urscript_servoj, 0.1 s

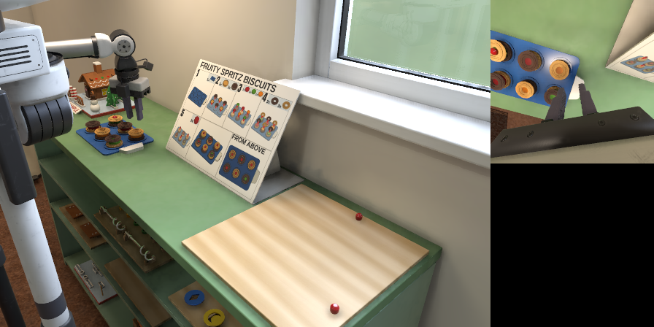R joints -91 96 85 119 87 88 133, 621 232 108, 8 5 -100, 33 -94 -2, 25. Torso joints 619. Camera -80 -787 560, 69 56 -46, 64 -77 0
servoj([-1.5906, 1.6687, 1.4887, 2.0708, 1.5241, 1.5441, 2.3180])
rq_move(196)
set_torso([0.619])

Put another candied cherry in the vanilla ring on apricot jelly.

servoj([-1.5537, 1.6742, 1.4742, 2.1985, 1.5305, 1.5221, 2.2028])
